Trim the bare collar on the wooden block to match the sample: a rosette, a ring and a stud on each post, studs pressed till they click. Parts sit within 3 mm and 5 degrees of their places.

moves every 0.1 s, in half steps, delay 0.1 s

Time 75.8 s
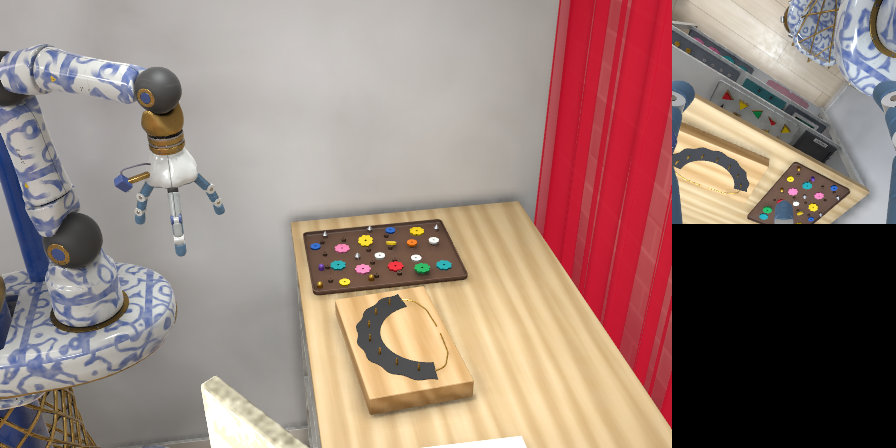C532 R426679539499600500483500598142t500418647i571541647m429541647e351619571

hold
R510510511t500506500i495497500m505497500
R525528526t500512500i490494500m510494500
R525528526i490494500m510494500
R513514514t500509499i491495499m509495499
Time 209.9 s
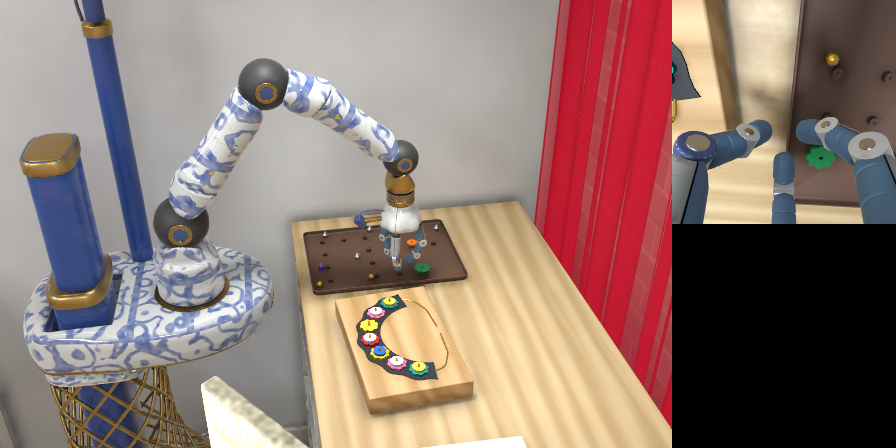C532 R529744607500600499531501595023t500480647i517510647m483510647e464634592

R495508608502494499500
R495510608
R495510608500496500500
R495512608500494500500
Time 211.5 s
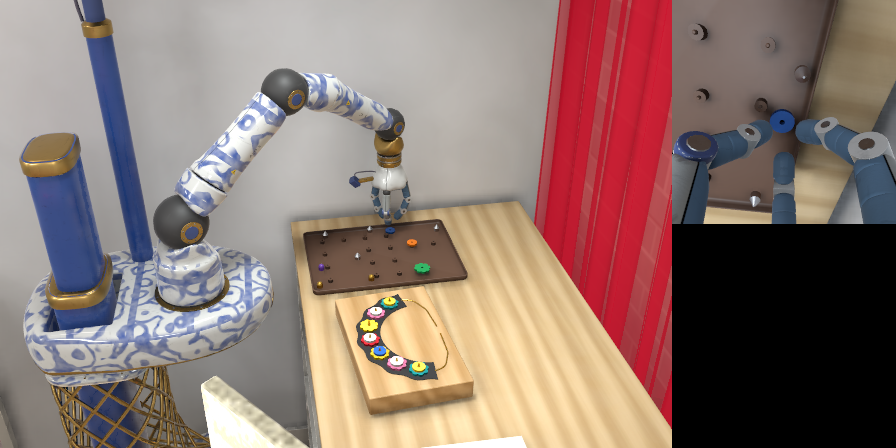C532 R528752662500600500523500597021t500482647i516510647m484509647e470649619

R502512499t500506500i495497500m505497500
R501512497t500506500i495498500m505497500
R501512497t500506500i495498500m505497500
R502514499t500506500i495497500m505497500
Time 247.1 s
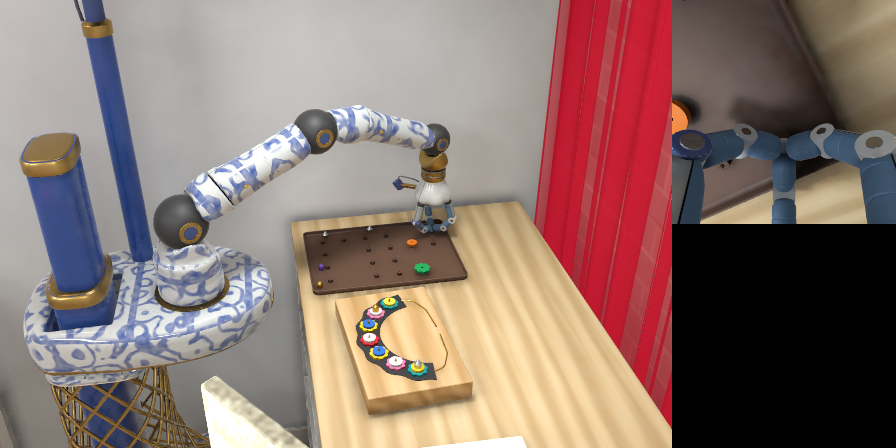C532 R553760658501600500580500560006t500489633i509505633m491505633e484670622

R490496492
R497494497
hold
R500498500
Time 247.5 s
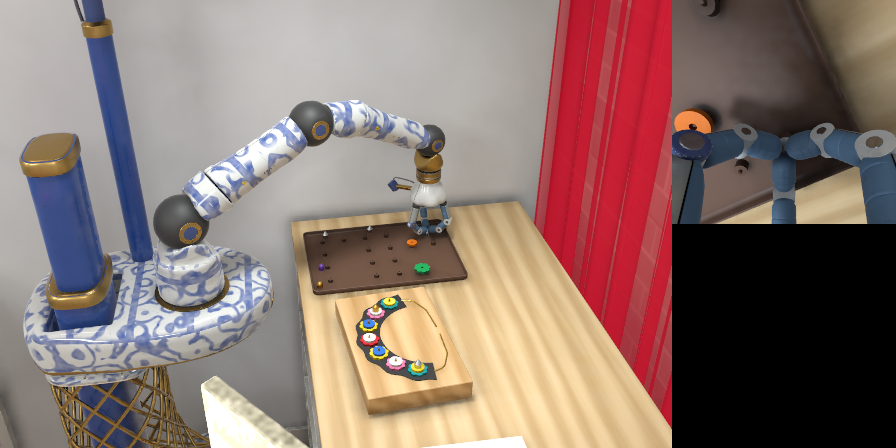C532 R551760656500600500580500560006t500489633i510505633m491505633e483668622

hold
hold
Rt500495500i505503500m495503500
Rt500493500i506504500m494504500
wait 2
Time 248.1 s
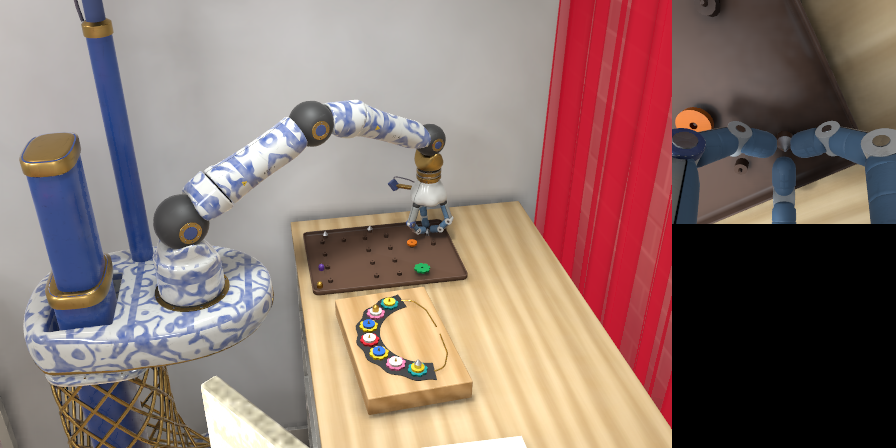C532 R551760656500600500580500560016t500484633i514508633m487508633e483668622

hold
hold
R500502500
R500510500
R503512501
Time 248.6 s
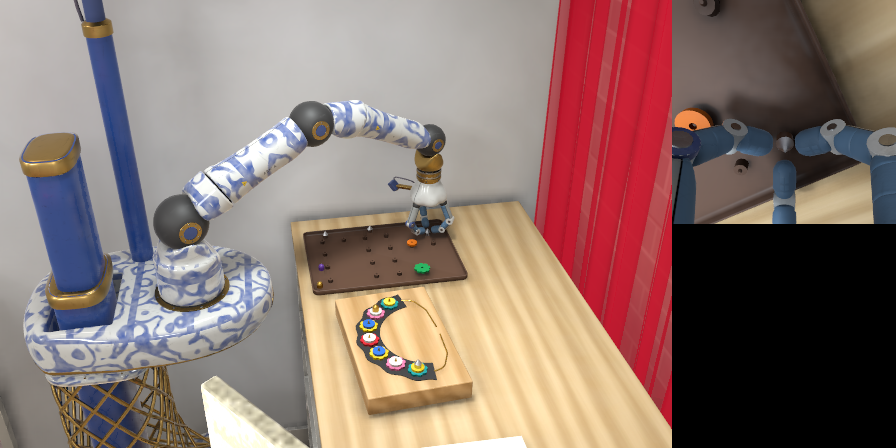C532 R551760656500600500580500560020t500482633i515509633m485509633e483668622

hold
hold
hold
Rt500505500i495497500m505497500
hold
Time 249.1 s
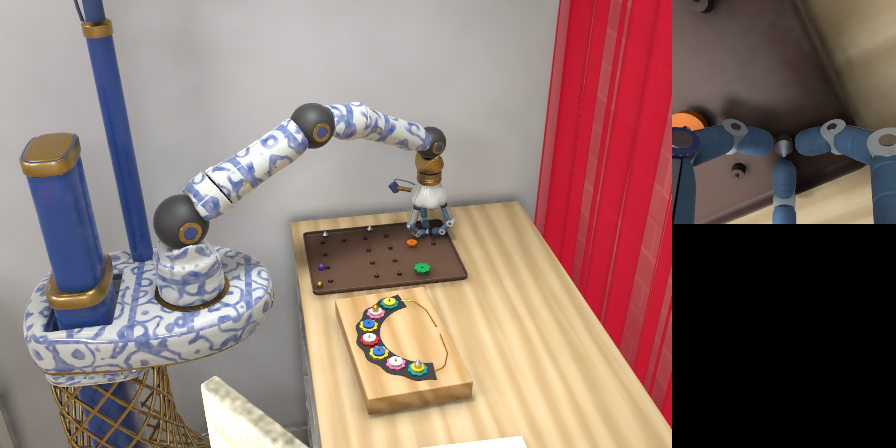C532 R551761657500600500580500560020t500482633i515509633m485509633e483669622

Rt500505500
Rt500504500i495497499m505497499
Rt500504500i495497499m505497499
Rt500502500i498498500
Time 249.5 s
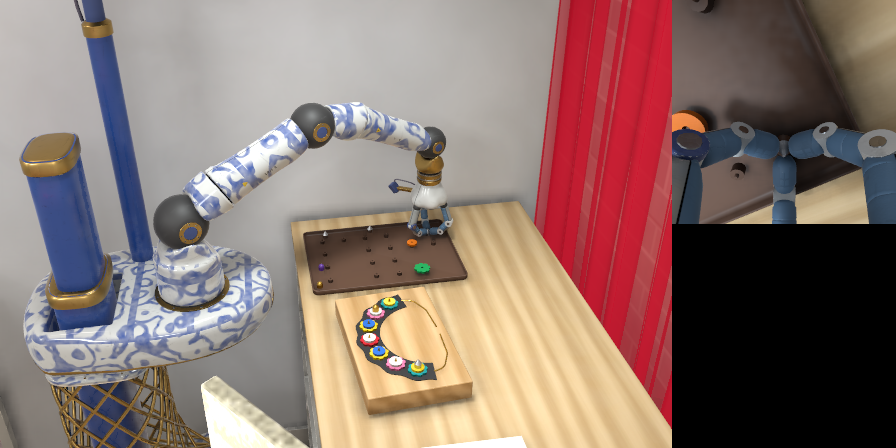C532 R551761657500600500580500560008t500488633i510506633m490506633e483669622

Rt500501498i497498497m503498497
Rt500503497i494496495m505497495
Rt500505496i493496494m506496494
Rt500504497i494497495m505497496
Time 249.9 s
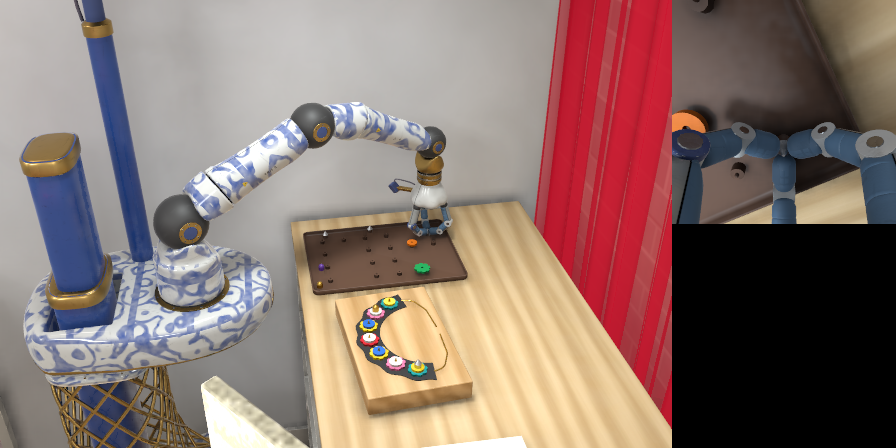C532 R551761657500600500580500560008t500487633i510506633m490506633e483669622

R499496498
R499488498
R498478496
R495470489500502500500
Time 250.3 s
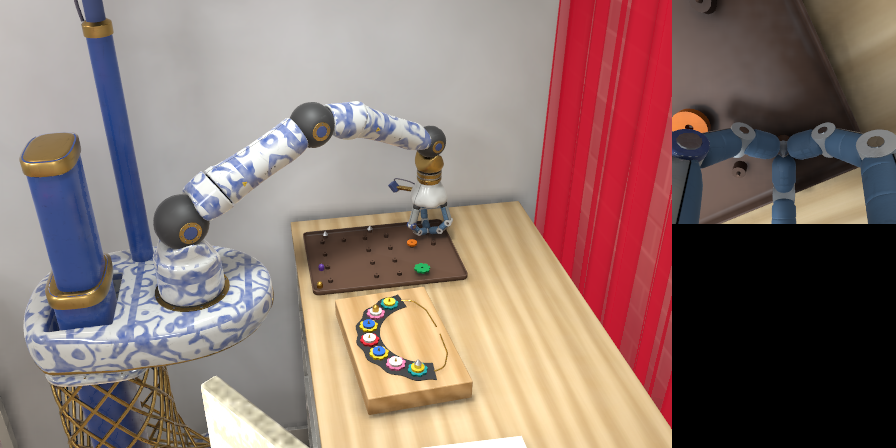C532 R551760656500600500580500560008t500488633i510506633m490506633e483667621

R490466474500504500500
R484464452500506500500
R478462433500508500500
R471462419499510503500
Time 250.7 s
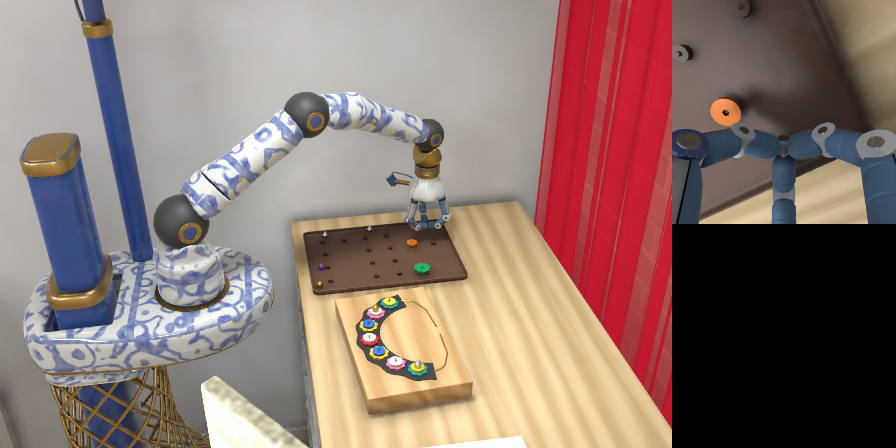C532 R548752649501600500582499557008t500488633i510506633m490506633e478656616

R468464413499510503500t500505497i493496495m507497495
R469470409498510501500m507496495
R467474405498512501500t500506496i492495494e464448461
R469478404499512503500e465454463
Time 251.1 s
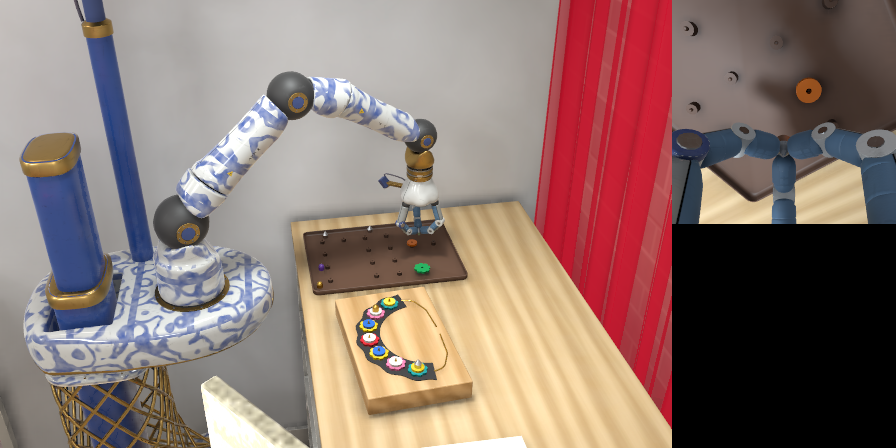C532 R542746632501600500586499551008t500488633i510506633m490506633e473645608

R468482402501512502500
R468488402498510501500m508496494
R466490403498510501500
R468492402498512501500
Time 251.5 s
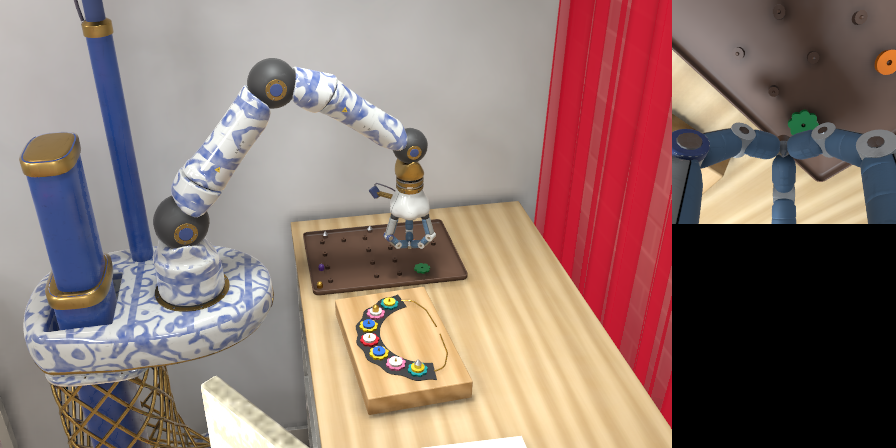C532 R533742608501600500590499543008t500488633i510506633m490506633e464634597

R468494402499512503500
R468494402499510503500
R469496409498510501500t500505497i493496495m506497495
R470498417498510501500t500504497i494496496m506497496
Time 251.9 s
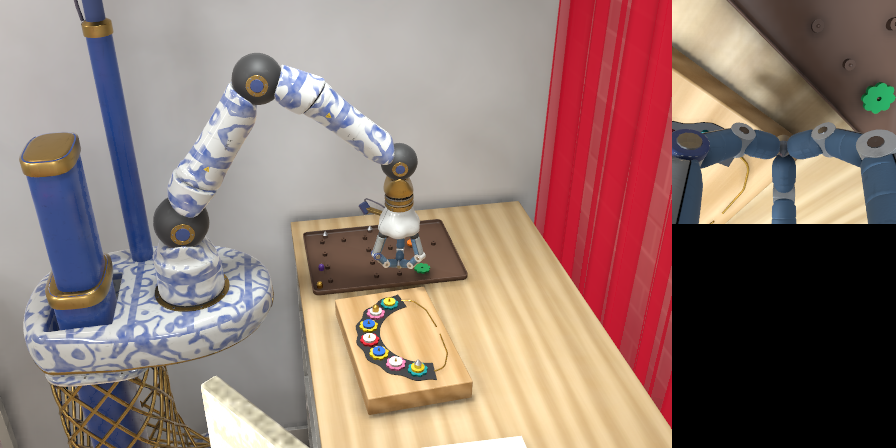C532 R525740587500600500594500535008t500488633i510506633m490506633e458630589

R477500431498508501500m505497496
R483500444500506500500
R488500464500504500500
R495500485498502501500
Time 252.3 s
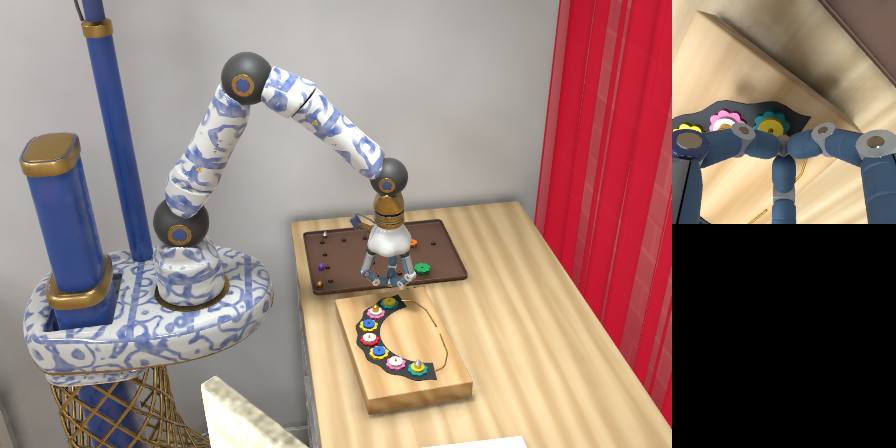C532 R520740573501600500596499530008t500487633i510506633m490506633e456628584

hold
hold
hold
R502514499
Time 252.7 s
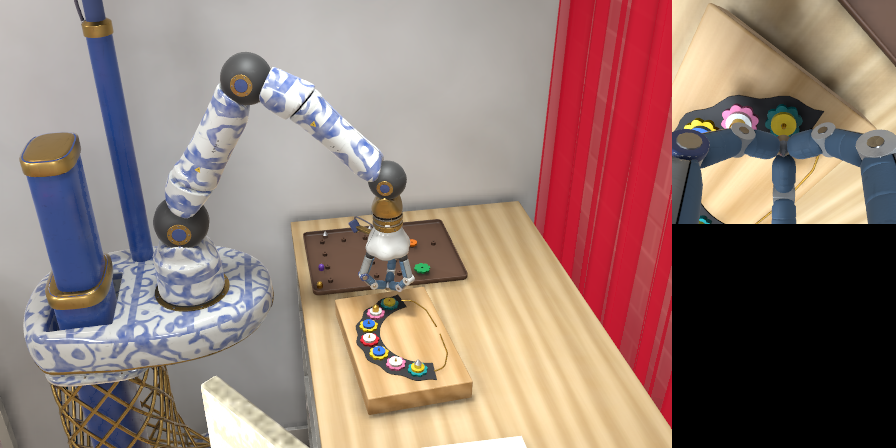C532 R520740572500600500596500529008t500487633i510506633m490506633e456628585

R504528498
R502526499
R500518500
R502514499
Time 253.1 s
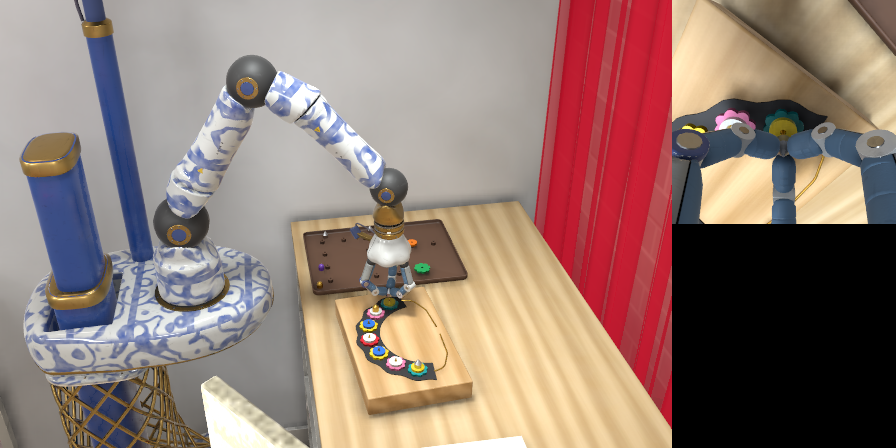C532 R520745572500600500596500529008t500487633i510506633m490506633e459630585

R504510498
R501506497
R499504498
hold
